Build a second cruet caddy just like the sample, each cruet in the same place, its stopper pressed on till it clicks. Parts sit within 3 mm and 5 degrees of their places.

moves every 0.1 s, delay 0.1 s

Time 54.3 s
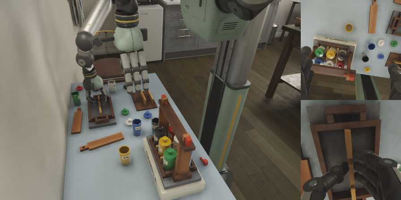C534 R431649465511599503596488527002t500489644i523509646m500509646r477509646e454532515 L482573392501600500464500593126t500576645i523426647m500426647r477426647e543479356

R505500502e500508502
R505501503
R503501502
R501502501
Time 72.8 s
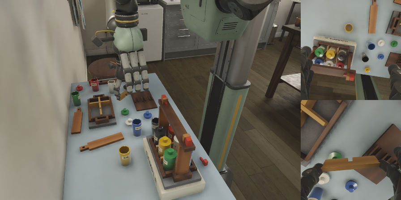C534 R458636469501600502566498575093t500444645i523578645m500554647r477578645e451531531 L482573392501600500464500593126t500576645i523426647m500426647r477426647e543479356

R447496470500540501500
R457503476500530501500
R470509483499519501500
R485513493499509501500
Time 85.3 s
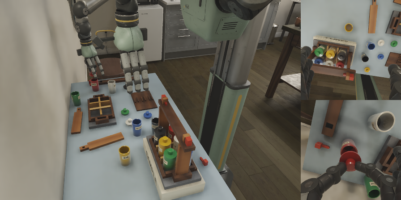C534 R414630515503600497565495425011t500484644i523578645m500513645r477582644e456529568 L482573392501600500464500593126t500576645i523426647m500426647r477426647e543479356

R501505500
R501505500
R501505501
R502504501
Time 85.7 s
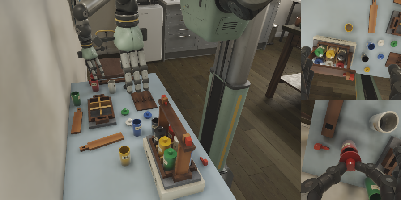C534 R414633515504600497565496425011t500484644i523578645m500513645r477582644e456530567 L481573392501600500464500593126t500576645i523426647m500426647r477426647e543479356

R501504501
R501505500
R501505500
R501504500
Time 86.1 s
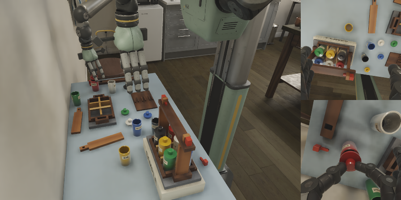C534 R414636515504600497565495425011t500484644i523578645m500513645r477582644e456532566 L482573392501600500464500593126t500576645i523426647m500426647r477426647e543479356

R501504500
R501505500
R502505500
R501505500
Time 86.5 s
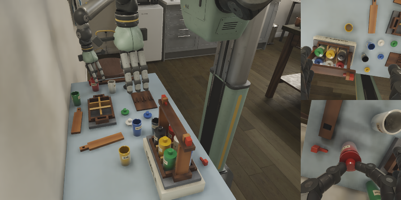C534 R414638515504600497565496424011t500484644i523578645m500513645r477582644e456533566 L482573392501600500464500593126t500576645i523426647m500426647r477426647e543479356

R501505500
R501504500t500521490m500471485
R501504500
hold
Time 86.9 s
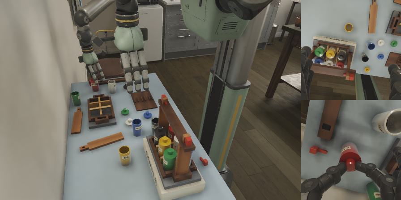C534 R414639515503600497565496424011t500485644i523578645m500513645r477582644e456534565 L482573392500600500464500593126t500576645i523426647m500426647r477426647e543479356

hold
R502495501
R502485499500498500500
R505475492500488501500
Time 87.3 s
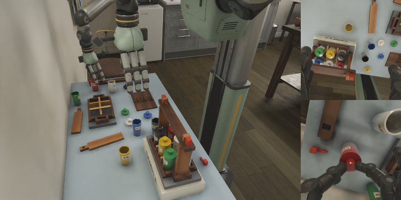C534 R414637515504600497566496425011t500485643i523578645m500514646r477582644e456532566 L481573392501600500464500593126t500576645i523426647m500426647r477426647e543479356

R511470483500477501500e496479493
R515474477500467501500
R516479473500460501500
R516485473500458501500
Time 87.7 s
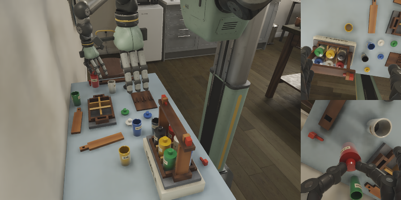C534 R419627507503600498590497456011t500485643i523578645m500514646r477582644e454524563 L482573392500600500464500593126t500576645i523426647m500426647r477426647e543479356

R515487474500457501500
R515489475501456500500
R515489474501457500500e495485473
R516489473501457500500
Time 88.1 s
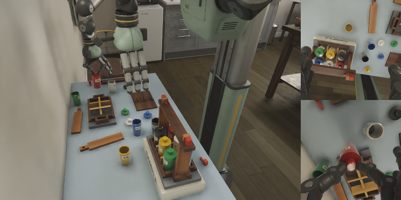C534 R425622496502600501598498519011t500485643i523578645m500514646r477582644e452519554 L481573392501600500464500593126t500576645i523426647m500426647r477426647e543479356

R516490473500457500500
R517492472500457499500
R518494471501458499500
R515501474501466500500
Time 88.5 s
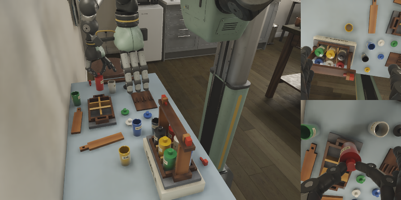C534 R432619483501600503567497574011t500485643i523578645m500514646r477582644e451514542 L482573392500600500464500593126t500576645i523426647m500426647r477426647e543479356

R513508479500474500500
R508512489500486499500
R503511497
R501507501
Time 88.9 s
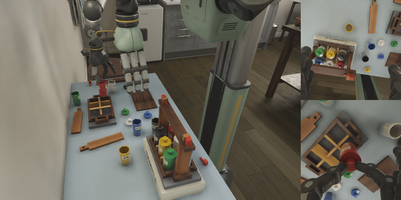C534 R436623476501600505540495592011t500485643i523578645m500514646r477582644e451516535 L482573392501600500464500593126t500576645i523426647m500426647r477426647e543479356

hold
R501499502
hold
hold
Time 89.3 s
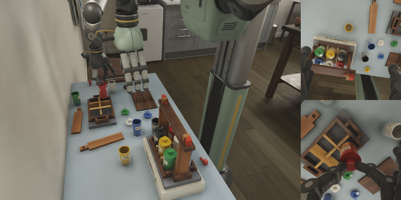C534 R436624476501600504540496591011t500485643i523578645m500514646r477582644e451516535 L482573392500600500464500593126t500576645i523426647m500426647r477426647e543479356

hold
hold
R501499502
hold
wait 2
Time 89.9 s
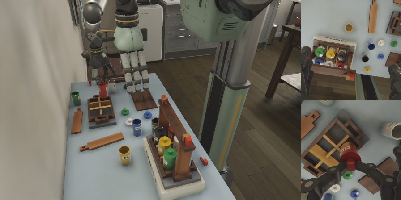C534 R436624476501600504540496591011t500485643i523578645m500514646r477582644e451516536 L482573392501600500464500593126t500576645i523426647m500426647r477426647e543479356

R501500501
R501502501501499500500
R501504501502499500500
R501505500502500500500
R501505500
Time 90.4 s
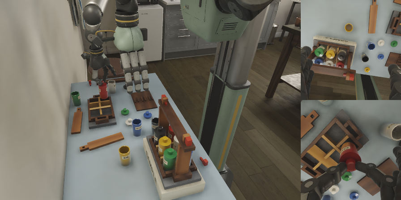C534 R436626476501600507540494591011t500485643i523578645m500514646r477582644e451517533 L482573392501600500464500593126t500576645i523426647m500426647r477426647e543479356

R501505501
R501505501
R501504501
R501504501
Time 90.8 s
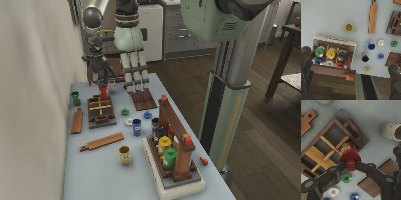C534 R436628476501600507540493591011t500485643i523578645m500514646r477582644e451519533 L482573392501600500464500593126t500576645i523426647m500426647r477426647e543479356

R501505501e500500495
R501505501e501501493
R501505501e500503497
R502505501e500505498
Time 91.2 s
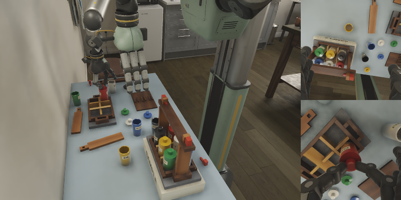C534 R436631476501600507540493591011t500485643i523578645m500514646r477582644e451519531 L482573392501600500464500593126t500576645i523426647m500426647r477426647e543479356

R501503501e500504498
R500504501m500469484
R501505501
R501505501
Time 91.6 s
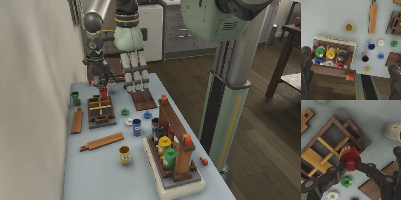C534 R436633476501600507540493591011t500485643i523578645m500514646r477582644e451521531 L482573392500600500464500593126t500576645i523426647m500426647r477426647e543479356

R501504501
hold
R501500501
hold
hold
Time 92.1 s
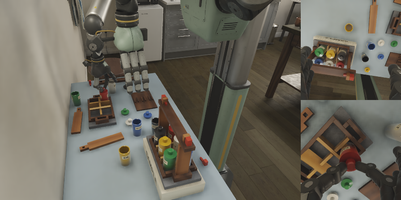C534 R436635476501600507540494591011t500485643i523578645m500514646r477582644e451522531 L482573392500600500464500593126t500576645i523426647m500426647r477426647e543479356

Rt500514494m500477490
Rt500504499m500493498
Rt500499500m500500501
Rm500501500
Rt500500499
Rt500500499m500501499
Rt500498500
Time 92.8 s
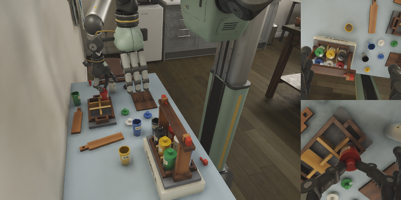C534 R436635476501600507540494591016t500483643i523578645m500516646r477582644e451522531 L482573392501600500464500593126t500576645i523426647m500426647r477426647e543479356

Rm500501499
Rm500501500
hold
hold
R501491501t500498500m500502500
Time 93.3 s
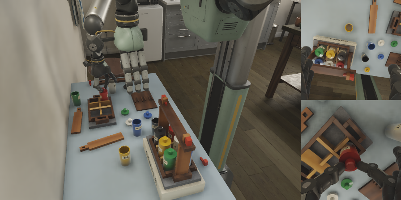C534 R436635476501600507540494591018t500481644i523578645m500517646r477582644e451522531 L482573392501600500464500593126t500576645i523426647m500426647r477426647e543479356

R501482502500501500500t500495500i500511494m500505500r500509494
R506472505500507500500t500495501i500515491r500512493
R513467510500514501500t500497501i500516491m500503501r500513492
R527475520499525501500t500497501i500515490m500503501r500512491
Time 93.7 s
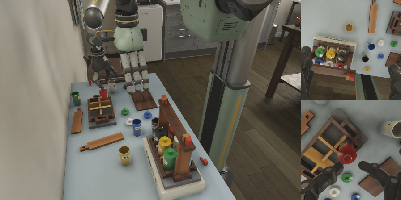C534 R440623479501600506553495584028t500477644i523594636m500522646r477595636e451516536 L482573392501600500464500593126t500576645i523426647m500426647r477426647e543479356

R539488530499534501500i500510492
R542499539499540500500i500506495m500501500
R537505544498543500500i500504496e508511549
R527508550499544500500e512511555
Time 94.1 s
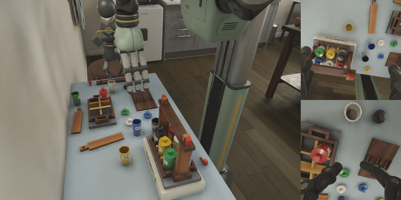C534 R455623493502600503588497547030t500476645i523600632m500523647r477597634e453518556 L482573392500600500464500593126t500576645i523426647m500426647r477426647e543480356

R518509555499544499500e518510560
R510515556499542498500i500504496
R505523553500539498500i500504496
R502528535500529499500
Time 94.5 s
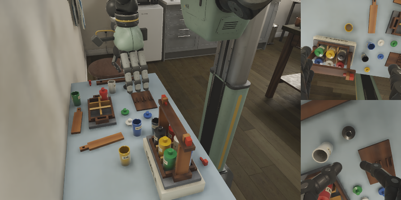C534 R459629516505600499599495485030t500475645i523599632m500523647r477597634e462524581 L482573392501600500464500593126t500576645i523426647m500426647r477426647e543479356

R501529518500519499500
R501524506500510500500
R501516501
R501508499
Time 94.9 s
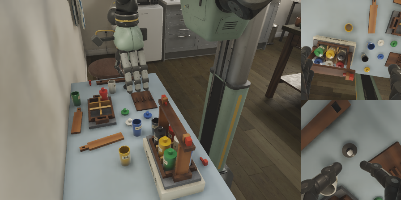C534 R459640521505600498594495467030t500475645i523599632m500523647r477597634e465530585 L481573392501600500464500593126t500576645i523426647m500426647r477426647e542479356

R501502500
hold
hold
hold
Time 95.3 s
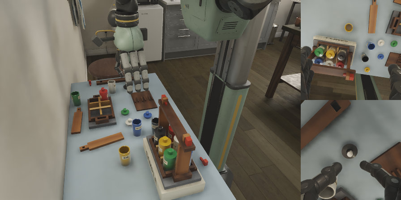C534 R459641521505600498595495468030t500475645i523599632m500523647r477597634e464530585 L482573392500600500464500593126t500576645i523426647m500426647r477426647e543479356

hold
hold
R501499499
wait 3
R502512500
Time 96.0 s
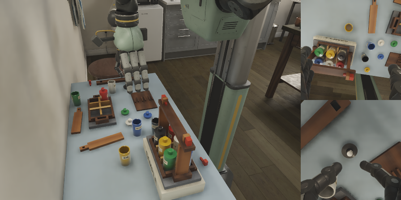C534 R459641521505600498595495468030t500475645i523599632m500523647r477597634e464530584 L482573392501600500464500593126t500576645i523426647m500426647r477426647e542479356

R502524500
R502526500e496512491
R501523501500500500500t500501500i500503497m500498500r500506495
R501517501t500505500m500494500
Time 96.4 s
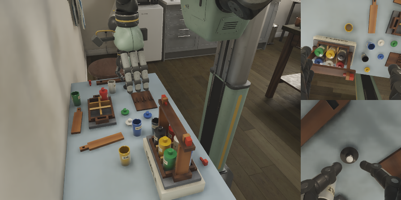C534 R460651521505600498594494468030t500475645i523599632m500523647r477598634e463536581 L481573392501600500464500593126t500576645i523426647m500426647r477426647e543479356

R502511500t500508500m500491500
R502505500t500511500m500490500
Rt500505498i500503497m500491497r500500499
Rt500500501i500504496m500499500r500500499
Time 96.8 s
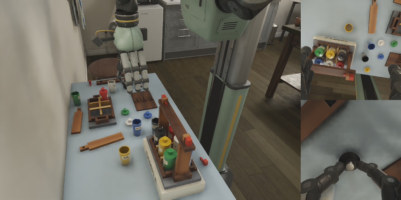C534 R460654521505600498595494468015t500483645i523598633m500515647r477602629e463537581 L482573392501600500464500593126t500576645i523426647m500426647r477426647e543479356

Rt500508497i500503497m500486494r500499501
Rt500517493i500501500m500475488r500496503
Rt500523488i500497502m500467481r500494505
Rt500522489i500495504r500494505
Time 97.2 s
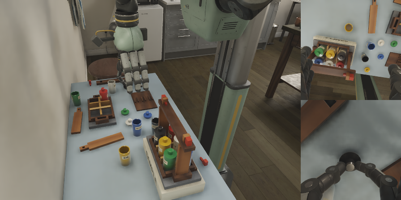C534 R460654521505600498595494468012t500484644i523597634m500513646r477598633e463537581 L482573392501600500464500593126t500576645i523426647m500426647r477426647e543479356

R500494500t500522489i500494505r500494505
R501487498t500521490i500493505r500493505
R506481490500501500500i500495503r500493505
R513476479500502500500i500497502r500493504
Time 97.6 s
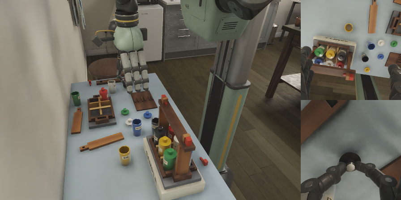C534 R460651520505600498594495467011t500484644i523590639m500513646r477592638e463536581 L481573392501600500464500593126t500576645i523426647m500426647r477426647e543479356

R519471465500504500500i500496502r500493504
R524469457500505500500i500495503r500493504e482490464
R527467452500506500500i500496502r500493504
R527468452500507499500i500496502r500494503
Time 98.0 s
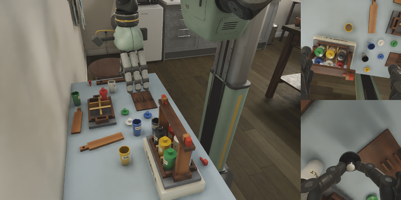C534 R468639505504600497592495462011t500484644i523585642m500513646r477584642e456532568 L482573392501600500464501593126t500576645i523426647m500426647r477426647e543479356

R527470453500506499500
R524473457501505500500i500497501r500497501
R519478467500504500500e493490459
R513486479i500497501e496486474
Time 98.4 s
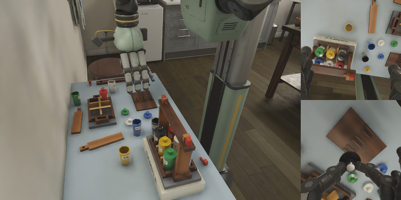C534 R480625484505600497588495454011t500484644i523581644m500513646r477578645e451528548 L482573392501600500464500593126t500576645i523426647m500426647r477426647e543479356

R507493491i500497501
hold
hold
hold
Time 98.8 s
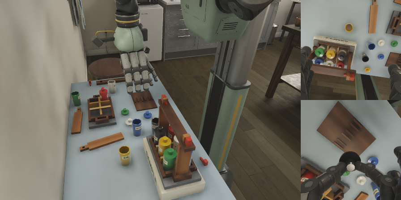C534 R482624481505600497588494453011t500484644i523578645m500513646r477578645e451525545 L482573392501600500464500593126t500576645i523426647m500426647r477426647e543479356

hold
hold
hold
R501500501
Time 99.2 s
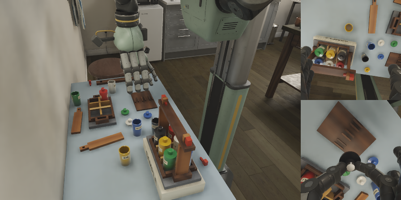C534 R482624481505600497588494453011t500484644i523578645m500513646r477578645e451525545 L482573392500600500464500593126t500576645i523426647m500426647r477426647e543479356

hold
hold
hold
B500503505
B501512518
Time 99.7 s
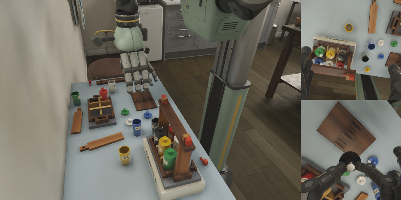C534 R482624481505600497588494454011t500484644i523578645m500513646r477578645e451525544 L482573392501600500464500593126t500576645i523426647m500426647r477426647e543479355

B502525536
B502535550
B502541559
B502540558
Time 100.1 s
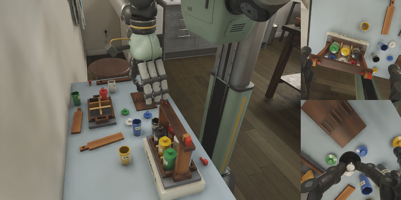C534 R486624455506600497594494466011t500484644i523578645m500513646r477578645e447525513 L499573367501600500451501587126t500576645i523426647m500426647r477426647e565479339

B501535550
R499499507500501500500 B501525536
B500511518
R497500507499500500500
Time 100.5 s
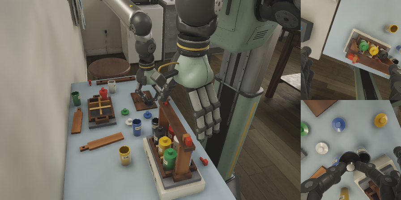C534 R494624434505600499597495476011t500484644i523578645m500513646r477578645e448525490 L517573348500600500442500582126t500576645i523426647m500426647r477426647e584479329

hold
hold
hold
hold
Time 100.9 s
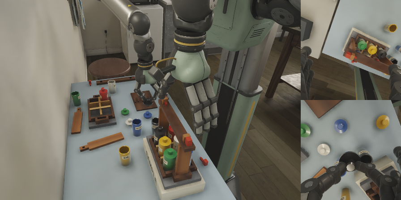C534 R493624436505600498597494476011t500484644i523578645m500513646r477578645e448525490 L515573350501600500442500581126t500576645i523426647m500426647r477426647e584479329

hold
hold
hold
R508500494500497500500
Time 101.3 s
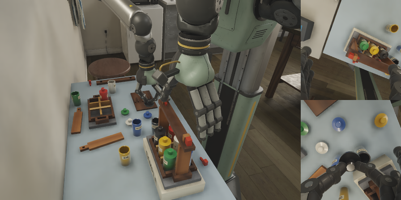C534 R494624435505600499597495476011t500484644i523578645m500513646r477578645e448525489 L516573349500600500442500581126t500576645i523426647m500426647r477426647e584479329

R517500483500493500500
R523503476500489500500
R523506476500488500500
R515509485499492500500
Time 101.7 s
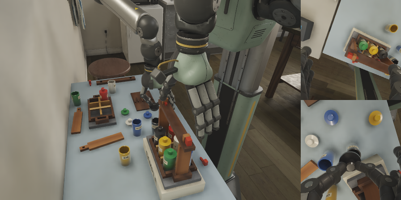C534 R503626425506600500600494492011t500484644i523578645m500513646r477578645e452528476 L516573349501600500442500582126t500576645i523426647m500426647r477426647e584479329

R505511496499497500500
R500508503
hold
hold
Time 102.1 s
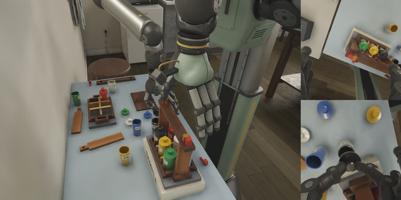C534 R503629425506600499600494493011t500484644i523578645m500513646r477578645e452530474 L516573349501600500442500582126t500576645i523426647m500426647r477426647e584479329

hold
hold
hold
R500500501
